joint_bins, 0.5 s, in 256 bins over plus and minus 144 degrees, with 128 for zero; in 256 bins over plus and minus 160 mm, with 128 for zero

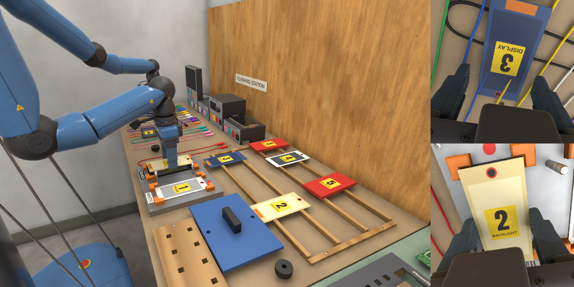R joints -14 0 105 0 -104 21, 423 -132 35, 0 0 -100, -13 -99 0, 65. L joints 27 41 40 0 -82 -21, 592 480 24, 0 0 -100, 11 -99 0, 78. Torso joints 688. Base. Camera 196 -800 405, 46 78 -42, 85 -52 -2

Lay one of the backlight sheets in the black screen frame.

128 127 126 128 131 129 164 128 128 128 128 128 128 212 128 128 128 128
